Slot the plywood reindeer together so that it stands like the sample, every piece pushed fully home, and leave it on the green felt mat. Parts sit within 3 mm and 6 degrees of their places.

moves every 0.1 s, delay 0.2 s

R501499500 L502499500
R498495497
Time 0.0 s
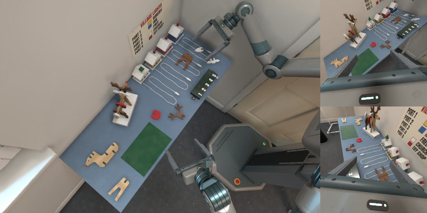C573 R550725397434566464457505590128e649722370 L521717269467567566593511535128e587703158

R493488491
R486480483
R480475475
R475475469
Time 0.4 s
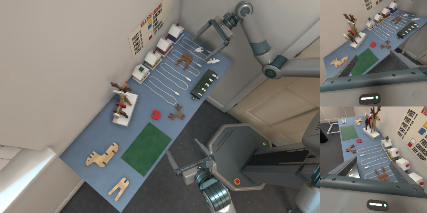C573 R549723396434566464457505590128e647721370 L521717269467567566593511535128e587703158

R471479465
R471484465
R473489468
R478491473
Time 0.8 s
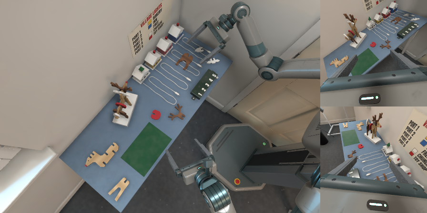C573 R539715385434566465457505590128e640718366 L521717269467568566593511535128e587703158

R482493478e490495493
R488495486e496497500
R494497492
hold
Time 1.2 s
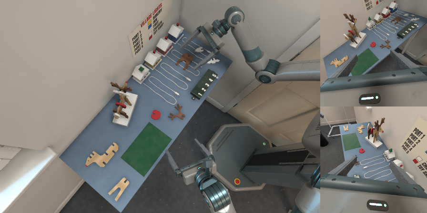C573 R531713376434566465457505590128e634716360 L521717269467568566593511535128e587703158

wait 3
L501499500
R503498500
R504498500
hold
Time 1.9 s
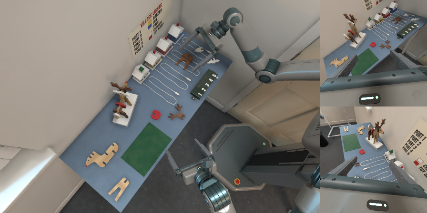C573 R530712375434566465457505590128e634716361 L521717269467567566593511535128e587703158

hold
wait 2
B500503496
B500511487
B501522474
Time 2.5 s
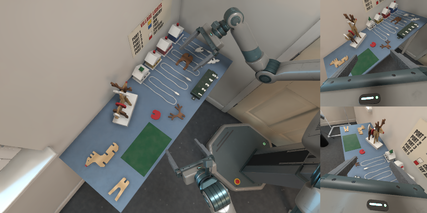C573 R531712375434566464457505590128e634716361 L521717269467567566593511535128e587703158

B501533461
B502542449
B503550439
B504557431
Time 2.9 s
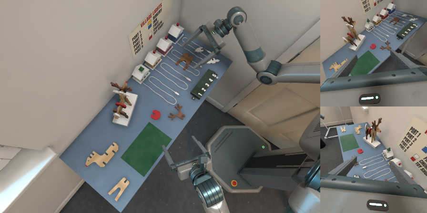C573 R533712379431566469463505593128e635716357 L516717274471568568595511529128e574703159

B505561426
B505563423
B505563424
R502499501 B505561426
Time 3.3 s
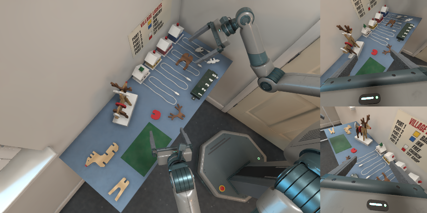C573 R539712387427566483482505598128e636716348 L503717287485567572599511510128e537703164

B505556431
B503550438
B502542448
B502533460
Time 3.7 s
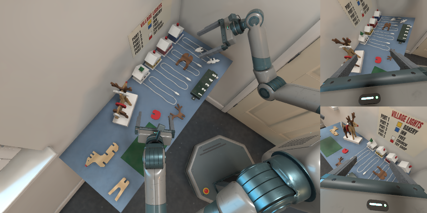C573 R548712396425566499503505600128e634716337 L491717306501567574599510489128e499703179

B501522473
B500511486
hold
hold
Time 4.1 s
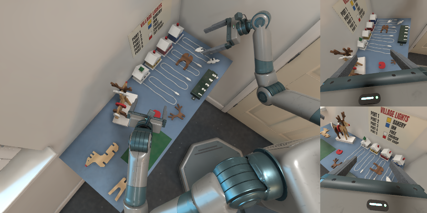C573 R554712401425566508515505599128e632716331 L486717318510568573597510477128e479703190

hold
hold
hold
hold
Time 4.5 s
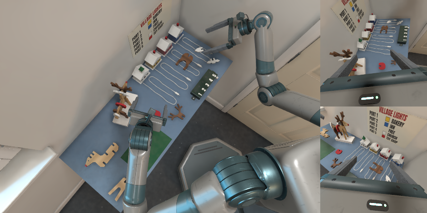C573 R556712401425566509516505599128e633716330 L487717319510568573597511476128e478703191

hold
hold
hold
hold
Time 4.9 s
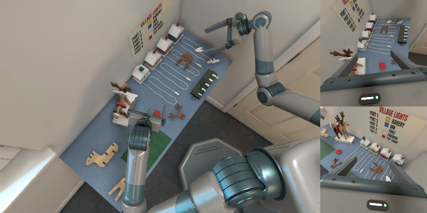C573 R555712401425566509516505599128e632716330 L486717319511567573597511476128e478703191

hold
L507504509500501500496
L513509519501503499489
L521515532502505498500
L525519540502506497493
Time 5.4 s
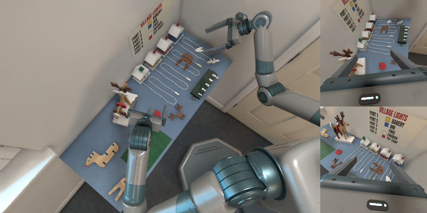C573 R555712401425566509516505599128e632716330 L487717319511568573597511476124e478704191

L530522546502507497500
L532524550502507497496
L532525551503507497500
L532526551503507497500
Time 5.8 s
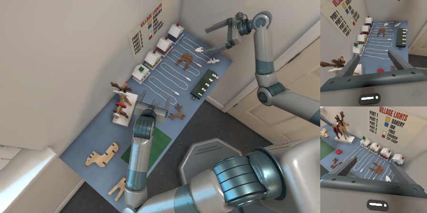C573 R555712401425566509516505599128e632716330 L494724332517566573595508470110e477709203

L531527550503507497500
L531528551503507497500
L530529551502507497500
L529529551502507497500
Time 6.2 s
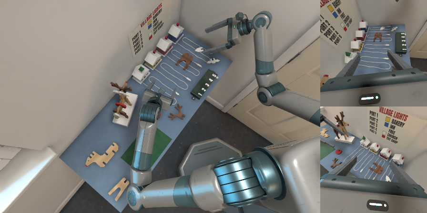C573 R555712401425566509516505599128e632716330 L505733350526563573593506463106e480718220

L529530550502507497500
L529530550503507497500
L528531550503507497500
L527532549503507497500
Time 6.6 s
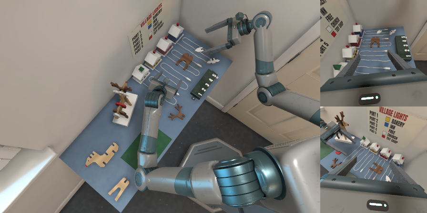C573 R555712401425566509516505599128e632716330 L514744368534560572589503455106e486724237

L525532549502506497500e525508549
L524531547502506497500e526506549
L523528543502505498500
L520525537502505498500
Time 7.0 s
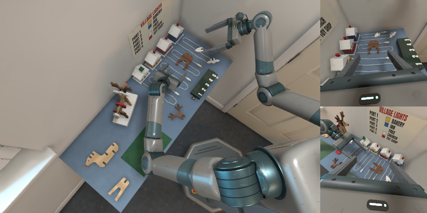C573 R555712401425566509516505599128e632716330 L523755385543557571585501448106e493727253

L516520530502504499500
L512515523501503499500
L508508514
hold
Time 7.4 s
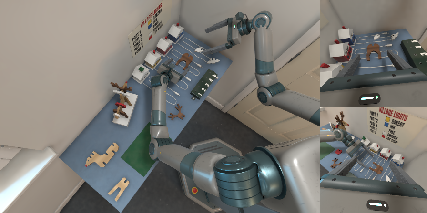C573 R555712401425566509516505599128e632716330 L530764399549554569582500442106e500728267

hold
hold
hold
hold
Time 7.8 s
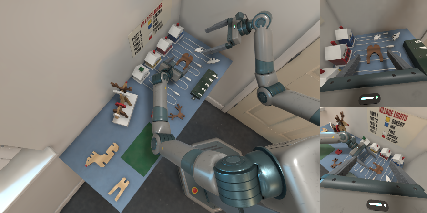C573 R555712401425566509516505599128e632716330 L531766402550553568581500441106e502728271

L502499499
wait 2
L506508504501500500496
L510517510501500500492
L513523514
L512522515
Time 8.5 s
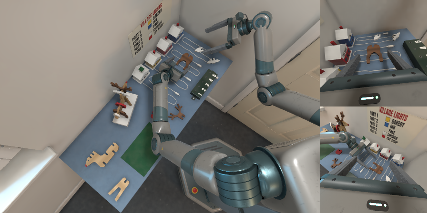C573 R555712401425566509516505599128e632716330 L532767403550553569581500441102e503728271

L510518512
L508514509
L505508504
L503503502500499500497
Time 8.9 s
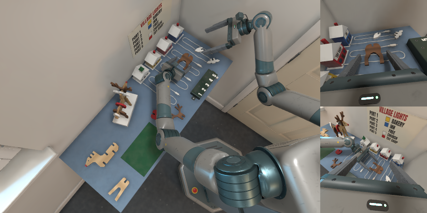C573 R555712401425566509516505599128e632716330 L536775408550553569581500441098e508728277

hold
L501499499500500500460
L500499499500500500460
L500499499500500500490
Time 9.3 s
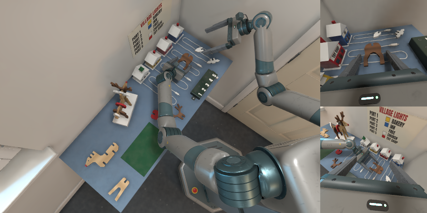C573 R555712401425566509516505599128e632716330 L537777409550553569581500442095e510728278

L500499499500500501490
L501499499500500501490
L501499499
hold
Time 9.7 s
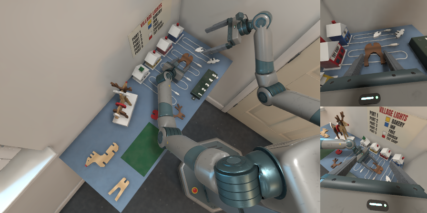C573 R555712401425566509516505599128e632716330 L537777409550553569581500441076e510728278

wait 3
R503498488503500501500 L501489498
R506498477507499502500 L502477496
R508498462511499503500 L504464491e491500491
R510497455514498504500 L508458482500501500500e490502485
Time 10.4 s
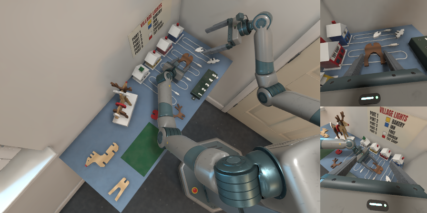C573 R556712399425565510516504599128e632717330 L537776409549553569581500442076e509728278

R509497453514498505500 L513460470500502499500
R509497457514498505500 L516465460
R507498464512498504500 L520475451500502499500
R506498471510498503500 L522482447500502499500
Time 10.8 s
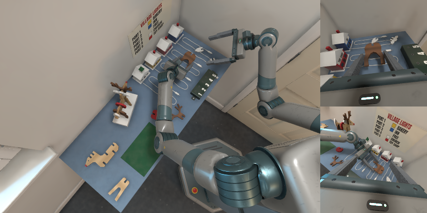C573 R558711385422560518515489598128e636727317 L539763402550553568581500441076e505729272

R504499482 L523487447500503499500
R503499491 L522491449500503499500
L520493454500503499500e501506463
L518495459e502505467
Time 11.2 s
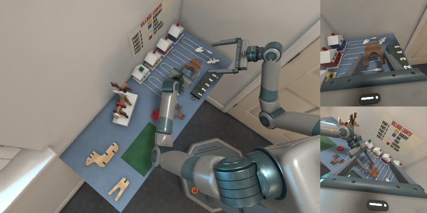C573 R560711376420555523514478597128e639733306 L546757385551553567580500440076e502732257

R501499499 L515495467500502499500e502504474
L511496474
L507497484
hold
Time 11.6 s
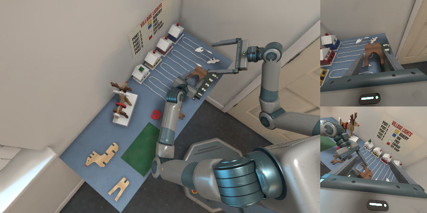C573 R560711376420555523513479597128e640734305 L551756371553553566578499438076e503734245

hold
hold
hold
B499503505
B497508514
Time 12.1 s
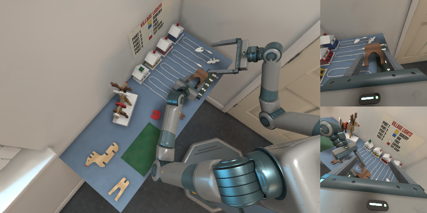C573 R560711376420555523513479597128e639734305 L553755369554553566578499437076e503734241

B494514525
B492520536
B490526546
B488530554
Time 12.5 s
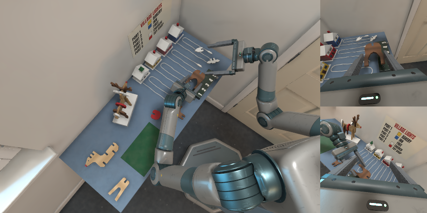C573 R553711373419555520510479597128e634734305 L546755365551553568580499440076e500734236

B485534562
B483538569
B482541575
B481543579
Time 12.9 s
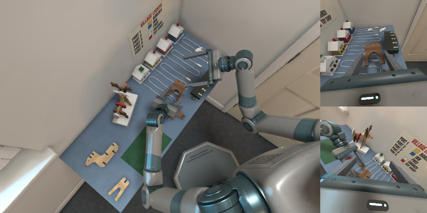C573 R522711354417555507495479598128e613734299 L516755345541553575588499453076e491734211

L501499499 B480544582
B479545584
B479545584
B480544583
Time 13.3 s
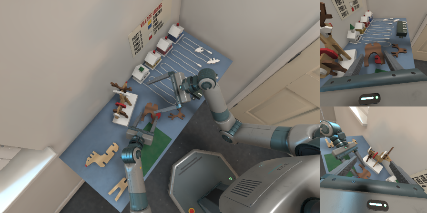C573 R482711318417555489473479594128e584734285 L479755308523553582597499474076e484734172

B481543579
B482541575
B483538569
B485534563
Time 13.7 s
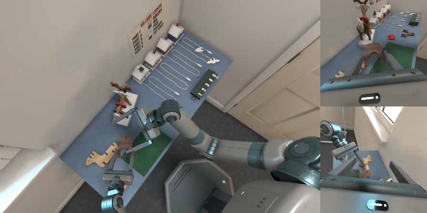C573 R451711272422555469452479585128e557734264 L449755261503552585600499497076e487734130

B487530555
B490525546
B492520536
B494514526
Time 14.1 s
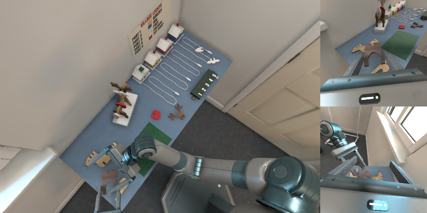C573 R435711231429555456437479574128e540734244 L435755221487552584599499516076e496734099

B497508515
hold
hold
hold
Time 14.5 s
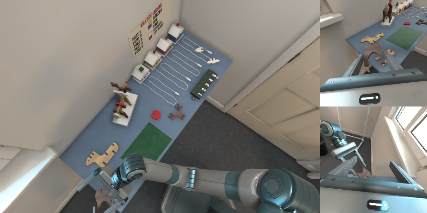C573 R430711213433555450431479569128e534734234 L431755202480552583597499524076e502734086

hold
hold
hold
hold
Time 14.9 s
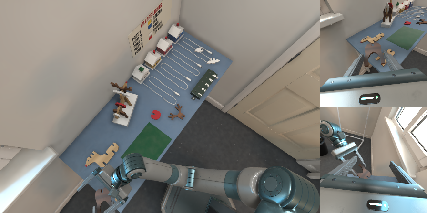C573 R430711213433555450431479569128e534734234 L431755203480553583597499524076e502734086

hold
R501507510501500497485
R502517519503499494461
R501528531506499490500
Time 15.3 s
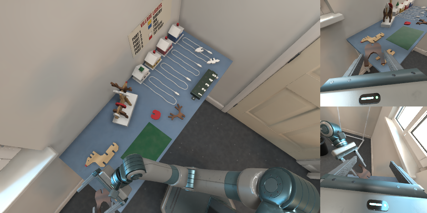C573 R430711213433555450431479569128e534734234 L431755203480553583597499524076e502734086

R501536539507498488488
R501542545508498486500
R501545547508498485500
R501546547509499485500
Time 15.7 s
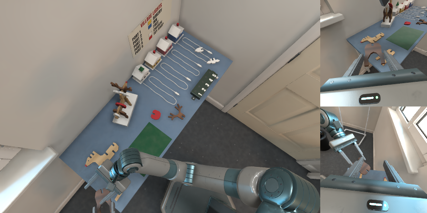C573 R430719221439564452428482567077e533733240 L431755203480553583597499524076e502734086

R500547547509499486500
R499548547508499486500
R498547546508499486500
R498547545508499487500
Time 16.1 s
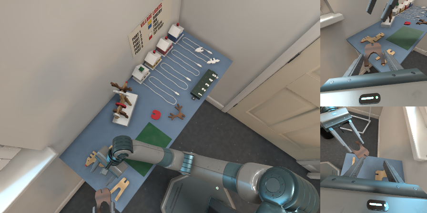C573 R429735237453577458424488564077e531730251 L431755203480553583597499524076e502734086

R497545542508499488500
R498541538507499489500
R498535533506499491500
R499529528505499493500
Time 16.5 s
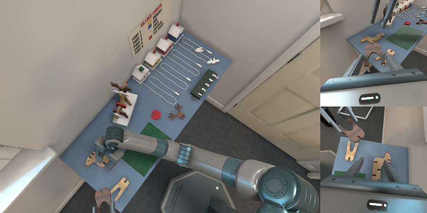C573 R428752252467587464422495562077e528725260 L431755203480553583597499524076e502734086

R499522521504500495500
R500513513502500497500
hold
hold
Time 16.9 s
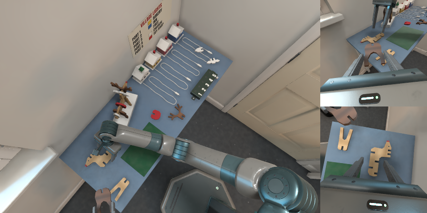C573 R427763262476592469421500561077e524721265 L431755203480553583597499524076e502734086

R501499500501500500500
hold
hold
R498511497500500500495e499499501
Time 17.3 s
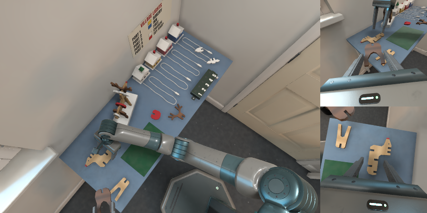C573 R427765264477593470421500561077e523721266 L431755203480553583597499524076e502734086

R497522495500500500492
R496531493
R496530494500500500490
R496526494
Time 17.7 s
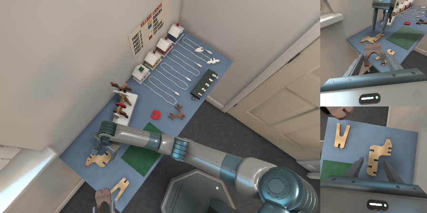C573 R426768263478593470420500561077e523721265 L431755203480553583597499524076e502734086

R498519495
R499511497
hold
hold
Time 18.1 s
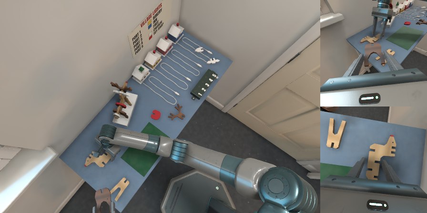C573 R424777261478593470420501560067e523721263 L431755203480553583597499524076e502734086

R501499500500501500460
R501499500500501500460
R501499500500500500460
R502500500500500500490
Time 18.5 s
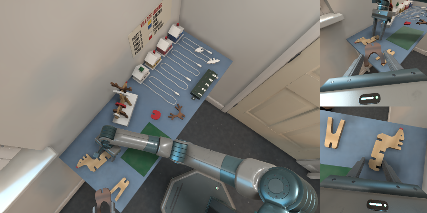C573 R424779261478593470421500561055e523721263 L431755203480553583597499524076e502734086

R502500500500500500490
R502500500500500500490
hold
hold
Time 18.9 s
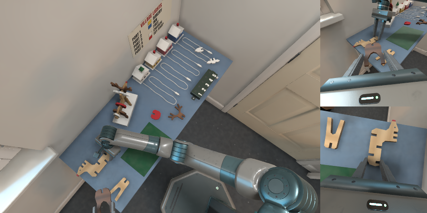C573 R424779261477593471421500561047e523721263 L431755203480553583597499524076e502734086

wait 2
R501499500500500500520
R500498498
R493496489
R484494479
R479496473
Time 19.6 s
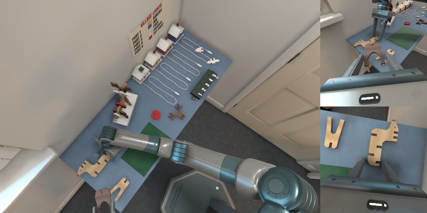C573 R424779261477593471421500561067e523722263 L431755203480553583597499524076e502734086

R479499472
R482501476500500500500
R487502481
hold
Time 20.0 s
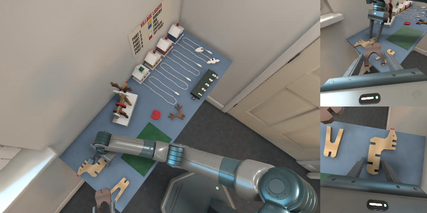C573 R418778253477593471421500561067e517719258 L431755203480553583597499524076e502734086

R497499495
hold
R501499500500500500460
R501499501500500500460
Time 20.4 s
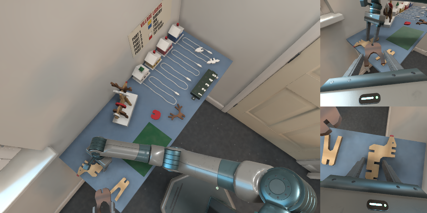C573 R415779248478593471421500561067e514717255 L431755203480553583597499524076e502734086

R501499500500500500460
R501499500500500500490
R502499500500500500490
R502499500500500500490
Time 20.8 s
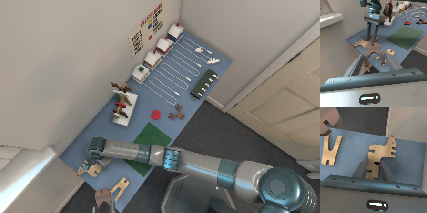C573 R414779248478593471421500561047e514717255 L431755203480553583597499524076e502734086

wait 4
R502488501
R503477502499501501500
R508463505497502504500
R516457508495502507500e521512512
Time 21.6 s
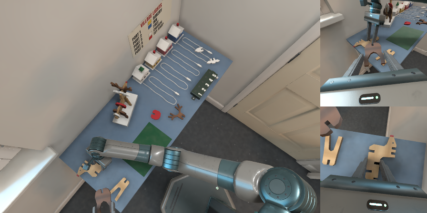C573 R415777248478593471421500561047e514717255 L431755203480553583597499524076e502734086

R525457512493504511500e535521513
R532461515490505514500 L503498501
R533466514488506516500 L509494505502498497500
R531469511488506517500 L517488509504497493500
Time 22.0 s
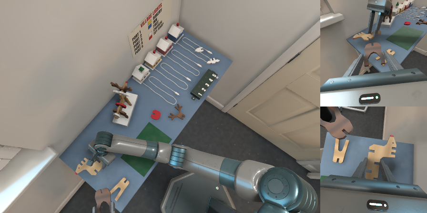C573 R420763251468589467423496564047e521722258 L431755203480553583597499524076e502734086

R524471503488507517500 L526481515506495488500
R518473497488507517500 L533478518508494484500
R513474492488507517500 L535479520509492482500
R510476490488507517500 L535483519511492481500
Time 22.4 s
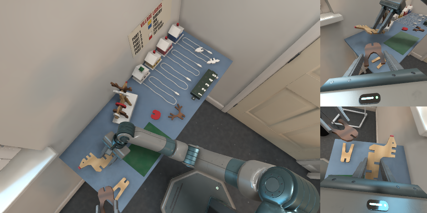C573 R429753254449576459430491571047e538731258 L437751206482550584595489528076e505735088

R508478490489507517500 L532490518512492481500
R507480490489506516500 L529496516513493481500
R506482491490506515500 L526502514513493481500
R505485492491505513500 L524505513513493482500
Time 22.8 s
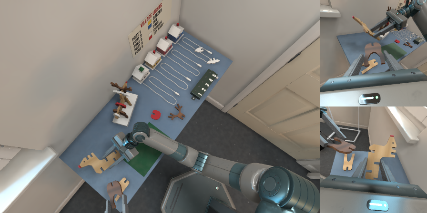C573 R433745251432558454438488577047e549738250 L448746213484543589587464533076e515740094

R504488493493504510500 L522507513513492482500
R504491495495503508500 L518508515513492483500
R503494496497502505500 L508506522511494486500
L497503530508496491500
